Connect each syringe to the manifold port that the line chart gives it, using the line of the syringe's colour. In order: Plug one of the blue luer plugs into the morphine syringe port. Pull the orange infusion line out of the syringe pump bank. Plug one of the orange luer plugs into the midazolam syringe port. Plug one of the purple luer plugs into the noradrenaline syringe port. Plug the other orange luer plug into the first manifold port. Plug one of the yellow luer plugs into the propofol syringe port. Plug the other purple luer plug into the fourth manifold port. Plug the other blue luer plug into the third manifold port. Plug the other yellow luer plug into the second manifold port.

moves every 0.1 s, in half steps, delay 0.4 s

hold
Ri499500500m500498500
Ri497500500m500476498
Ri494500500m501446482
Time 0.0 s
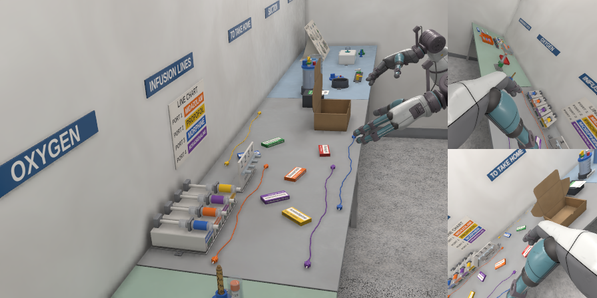C522 R658644766438549439446530579119t521486652i530630654m506630655e772700802 L597633603433544560558481579119t521513652i530370654m506370654e674664498

Ri493500499m502433454
Rm502450448
Rm502478462
hold
Rm501498492
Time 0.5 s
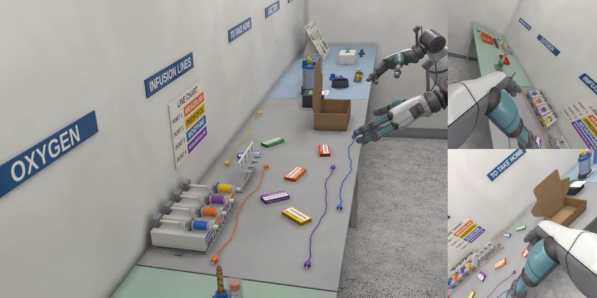C522 R658644766438549439446530579103t521486652i526629653m506590645e772700802 L597633603433544560558481579119t521513652i530370654m506370654e674664498

Rm500500494
hold
Rm500500498 B500503500
B501505500
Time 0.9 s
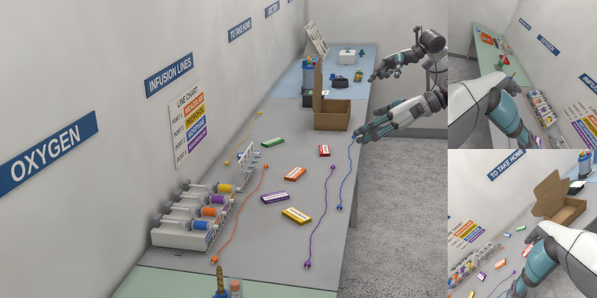C522 R658644766438549439446530579084t521486652i522625654m508555599e772700802 L597633603433544560558481579119t521513652i530370654m506370654e674664498

B502508500
B502511500
B502513500
B503515500
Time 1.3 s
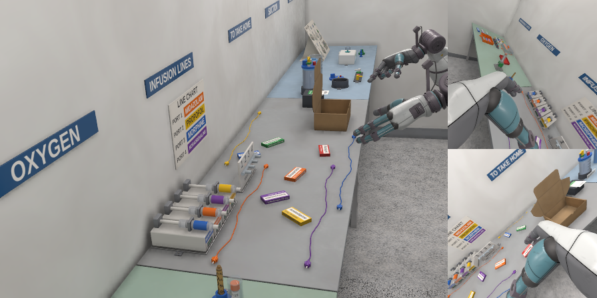C522 R658644766438549439446530579083t521486652i522625654m508555593e772700802 L597633603433544560558482579119t521513652i530370654m506370654e674664498

B503517500
B503520500
B504522500
B504524500
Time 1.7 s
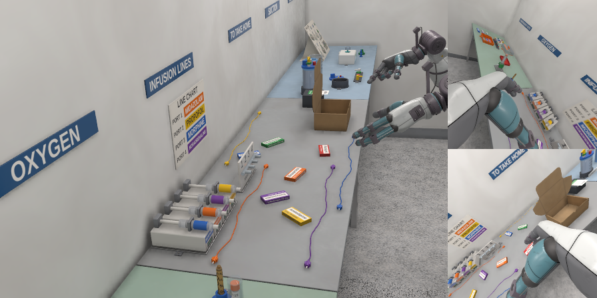C522 R656644761438549439446530579083t521486652i522625654m509554593e771700798 L596633598433544560558481579119t521513652i530370654m506370654e673664493

B504526500
B505528500
B506530500
B506532500
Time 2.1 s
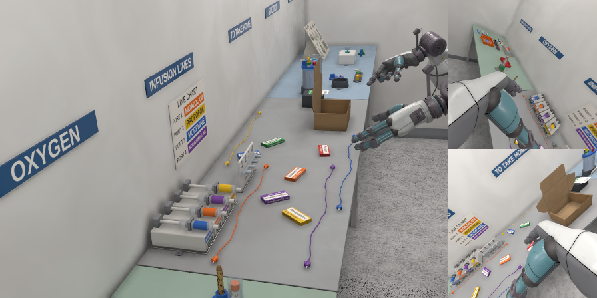C522 R653644752438549439446530579083t521486652i522625654m509554593e768700789 L593633589433544560558481579119t521513652i530370654m506370654e670664485

B506533500
B506534500
B506535500
B506537500
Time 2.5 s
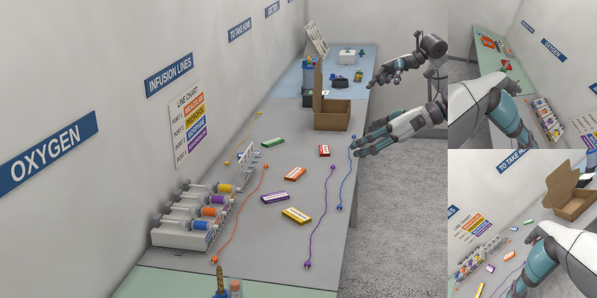C522 R650644741438549439446530579083t521486652i522625654m509554593e764700778 L589633579433544560558482579119t521513652i530370654m506370654e666664474

B506538500
B506538500
B507539500
B507540500
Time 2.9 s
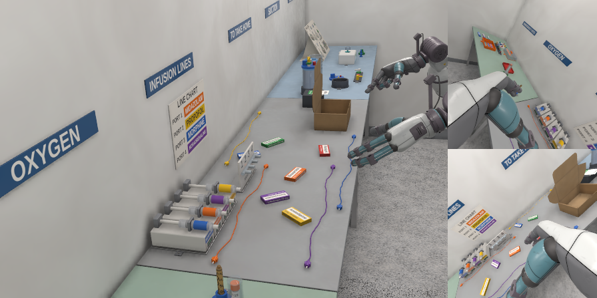C522 R644644725438549439446530579083t521486652i522625654m509554593e759700763 L584633562433544560558481579119t521513652i530370654m506370654e661664459

B507540500
B507539500
B507539500
B507540500
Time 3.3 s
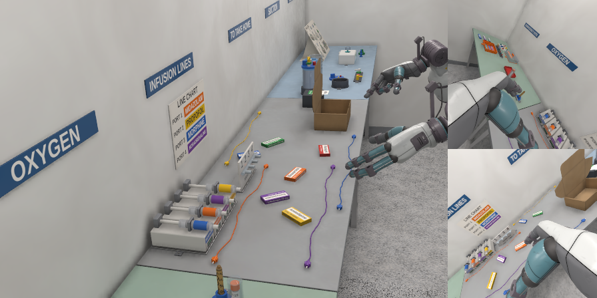C522 R639644708438549439446530579083t521486652i522625654m509554593e754700747 L578633546433544560558481579119t521513652i530370654m506370654e656664443

B507540500
B507539500
B506537500
B506536500
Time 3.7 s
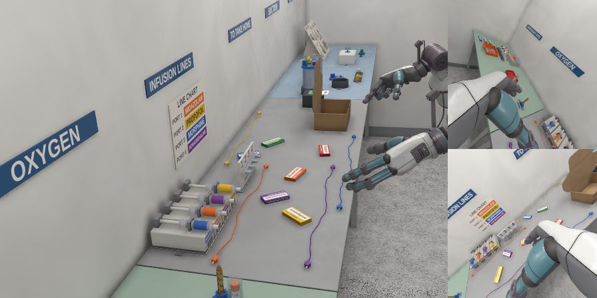C522 R633644692438549439446530579083t521486652i522625654m509554593e748700730 L573633529433544560558481579119t521513652i530370654m506370654e650664426

B506536500
B506535500
B506533500
B506532500
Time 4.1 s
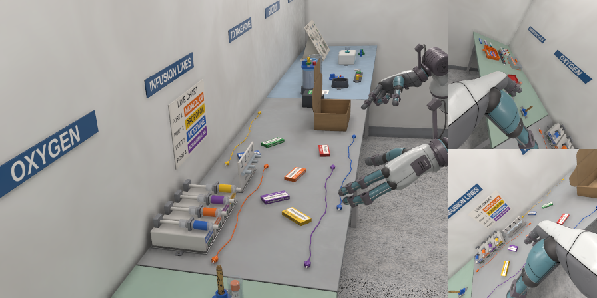C522 R627644675438549439446530579083t521486652i522625654m509554593e743700714 L567634512433544560558481579119t521513652i530370654m506370654e645664410

B505531500
B505529500
B505526500
B504524500
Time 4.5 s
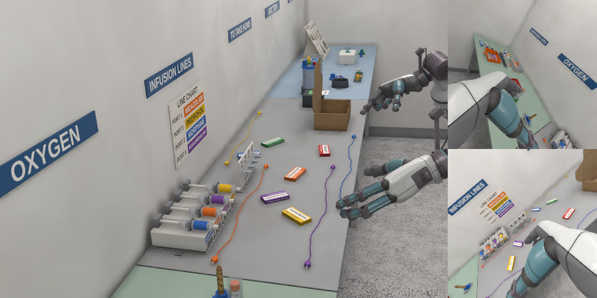C522 R623644662438549439446530579083t521486652i522625654m509554593e738700699 L563633500433544560558481579119t521513652i530370654m506370654e640664395

B504523500
B504521500
B503518500
B502515500
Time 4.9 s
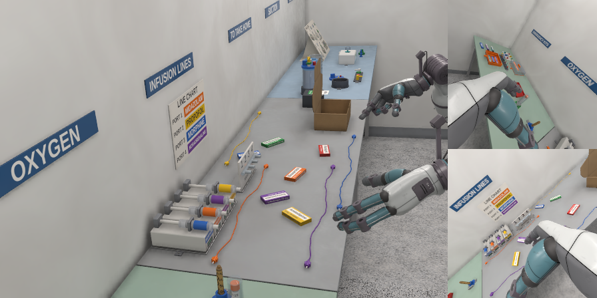C522 R619644649438549439446530579083t521486652i522625654m509554593e734700687 L558633486433544560558481579119t521513652i530370654m506370654e636664383

B502513500
B502511500
B502509500
B501506500
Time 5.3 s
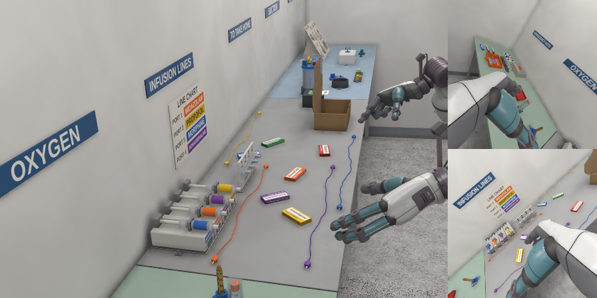C522 R616644641438549439446530579083t521486652i522625654m509554593e731700678 L556633478433544560558481579119t521513652i530370654m506370654e633664374

B501503500
hold
hold
hold
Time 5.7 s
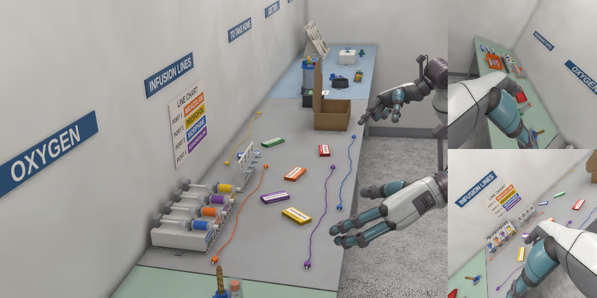C522 R615644637438549439446530579083t521486652i522625654m509554593e729700673 L554633474433544560558481579119t521513652i530370654m506370654e631664369

hold
hold
R482512486505490495500t500502501i499497501
R463524472510480491500t500506501i499493500
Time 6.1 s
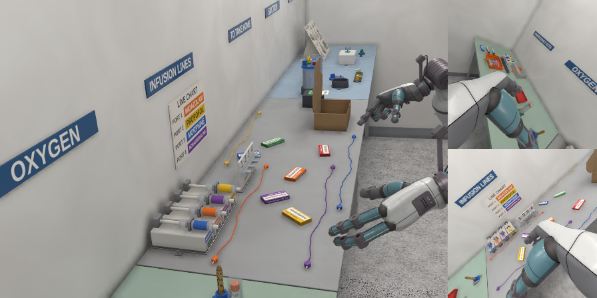C522 R614644636438549439446530579083t521486652i522625654m509554593e729700673 L554633473433544560558481579119t521513652i530370654m506370654e631664368

R443538458518470488500t500509501i500491500
R431550448524464486500t500511501i500490500
R426560447528462487500t500511501i500491500
R431566452530462489500i500490500
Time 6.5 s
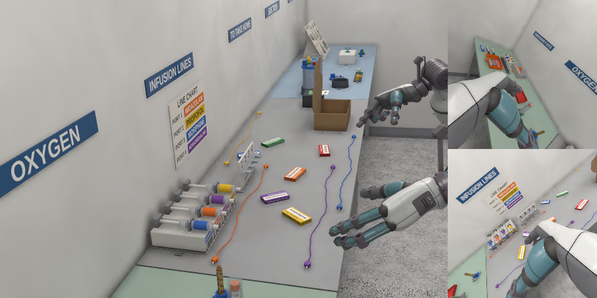C522 R612646634443552437443530577082t521487652i522623655m509554593e729698674 L554633473433544560558481579119t521513652i530370654m506370654e631664368

R446562469527468492500t500504499i500489496
R458554485523476495500t500506499i501490491
R463552490521480495500t500509500i502491486e487392522
R469540497520484497500t500509498i503491484
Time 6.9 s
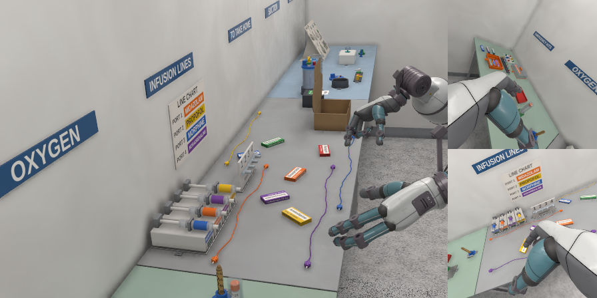C522 R598658623467569436426524563061t522501654i521611655m509554593e724680683 L554633473433544560558481579119t521513652i530370654m506370654e631664368

R477524507516488498500t500509494i502491489
R483514514514490499500t501510486i501491495e501352498
R483510514514490499500t502511481i501490499e489374490
R483512514516490498500t502510486i502489500e481404488
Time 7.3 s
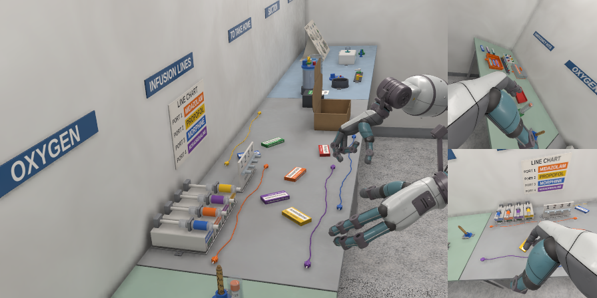C522 R590669619481580443417518553049t522507653i523598646m509554593e720653689 L554633473433544560558482579119t521513652i530370654m506370654e631664368

R482522519516488498500t501509493i501495500e479436490
R484554539520486499500t500509498i500495500e483476496
R490582556523486501500t500508499i500497500e490508502
R498594564521488501500t500506499e502538508
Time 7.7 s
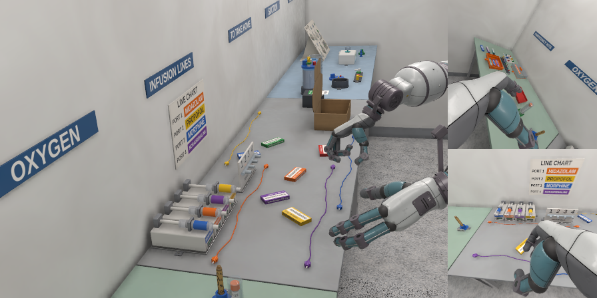C522 R586674622488587453412514546026t524522637i525584635m509554593e719622689 L554633473433544560558481579119t521513652i530370654m506370654e631664368

R507596564519492502500t500507500e511560510
R512596563517494502500t500502500e521570510
R516590560515494503500t500503500e522544505
R516580550511494504500t500503500e515508501
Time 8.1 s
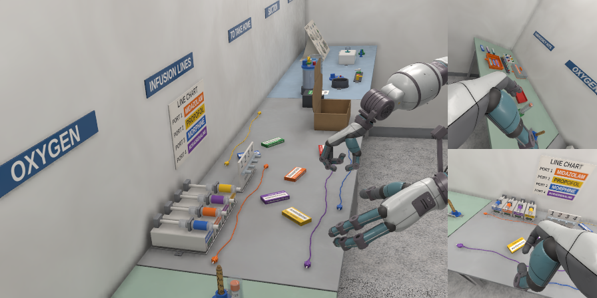C522 R583687632493594466408508539013t524533633i526578635m509554593e715614688 L554633473433544560558481579119t521513652i530370654m506370654e631664368

R516566542509496502500t500500499i500498499e503490497
R513552530506498501500t500499500i500499500
R509534521504498501500t500499500
R505514511t500503499i500498499m500500499
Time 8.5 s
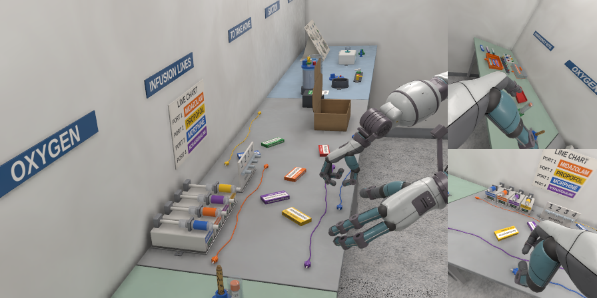C522 R586708646494597476406502534008t524537633i526577635m509554593e719626690 L554633473433544560558481579119t521513652i530370654m506370654e631664368

R503504503502500500500t500502500i500501500m499500500
Rt500502500i500501500m499500500
Rm500500501
hold
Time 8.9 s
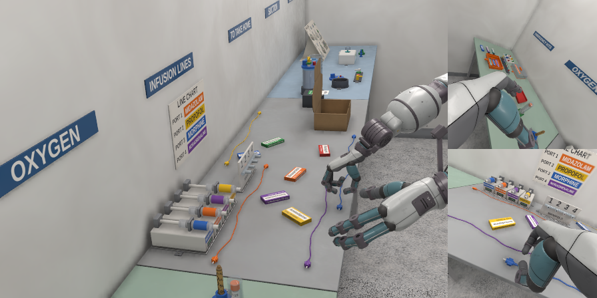C522 R588718651493598480405500532008t524537633i526576635m509554593e720624690 L554633473433544560558481579119t521513652i530370654m506370654e631664368

Re509518502
Re513532503
hold
Re504520501
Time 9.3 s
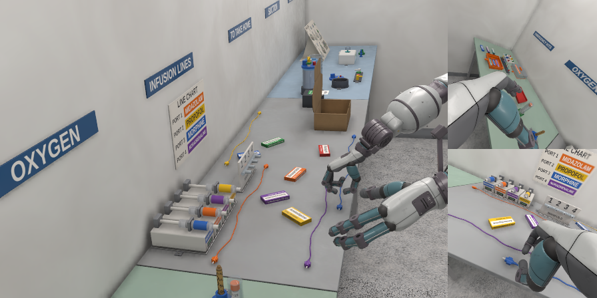C522 R588718652493598480405500532006t524539633i527577635m508554593e720624690 L554633473433544560558481579119t521513652i530370654m506370654e631664368

Re509522502
Re506520501
R500500502
Re506514501
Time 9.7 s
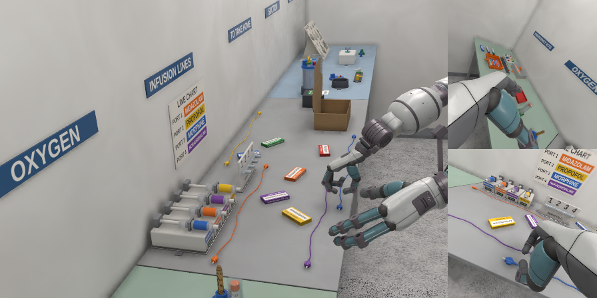C522 R588718652493598480405500532006t524540633i527577635m509554593e721628690 L554633473433544560558481579119t521513652i530370654m506370654e631664368

hold
R500500500
Re504512501
hold
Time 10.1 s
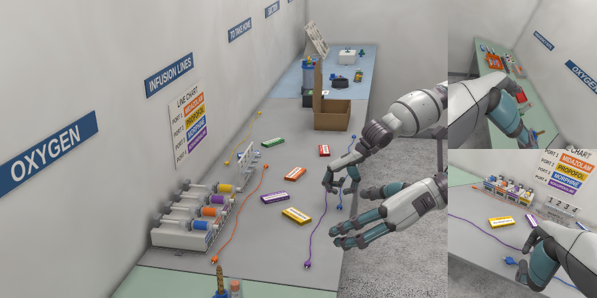C522 R588718652494598480405500532006t524540633i527577635m509554593e722632690 L554634473433544560558481579119t521513652i530370654m506370654e631664368

hold
hold
Re502508501
R500500502
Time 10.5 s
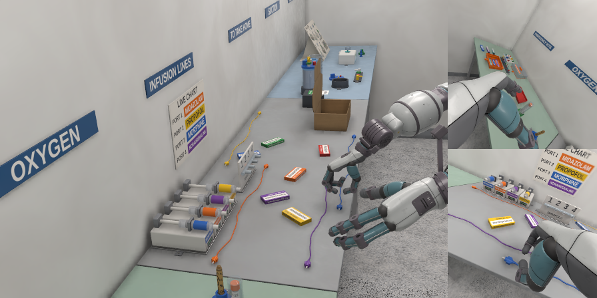C522 R588718652494598480405500532006t524540633i527577635m509554593e723634690 L554633473433544560558481579119t521513652i530370654m506370654e631664368

hold
R500500500500502500500e504506499 Le500502500
Re502508500
R500500500
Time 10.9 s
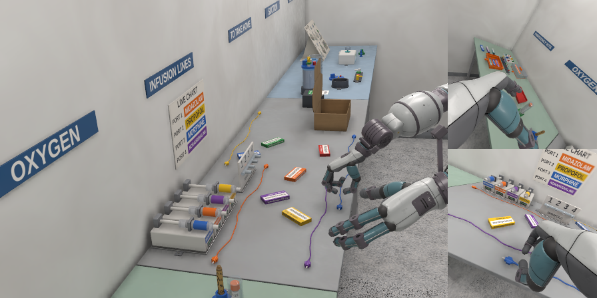C522 R588718652494598480405500531006t524540633i527577635m509554593e724635690 L554634473433544560558481579119t521513652i530370654m506370654e631664368

hold
Re504508499 Le500502500
hold
hold
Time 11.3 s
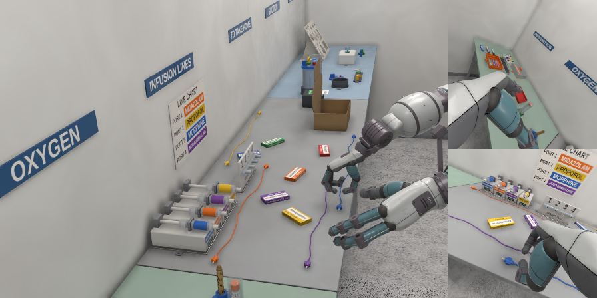C522 R588718652493598480405500532006t524540633i527577635m509554593e724636690 L554633473433544560558481579119t521513652i530370654m506370654e631664369

hold
hold
R500508498
R499518494500498500500
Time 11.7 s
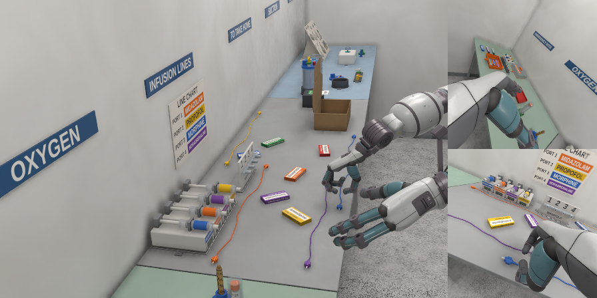C522 R588718652493598481405500532006t524540633i527577635m509554593e724637690 L554633473433544560558481579119t521513652i530370654m506370654e630665369

R498536490498496500500
R495546489498496500500
R498540492
R500522498
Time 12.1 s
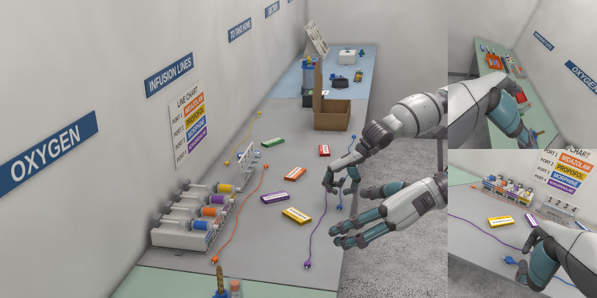C522 R588719652493598481405500532006t524540633i527577635m509554593e724638690 L554633473433544560558481579119t521513652i530370654m506370654e630665369

R500512500
R500510500
R500508500
hold
